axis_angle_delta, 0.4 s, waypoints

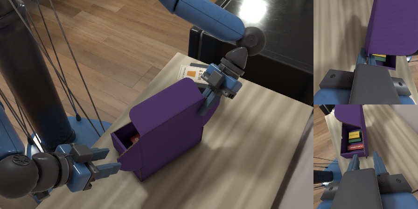R 574 -136 220, 13 76 -64, 99 -16 0, 40. L 631 155 182, -12 -71 -70, -98 17 0, 7. Base. Camera 904 -321 857, -43 47 -77, 75 66 -2

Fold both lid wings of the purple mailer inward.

right position: -0.4 -0.4 -1.4; rotation: 0.07 1.00 0.06 0.5
left position: 0.0 0.0 0.0; rotation: -0.21 -0.32 0.92 0.1; gripper: 0.0
base: 0.0 0.0 0.0
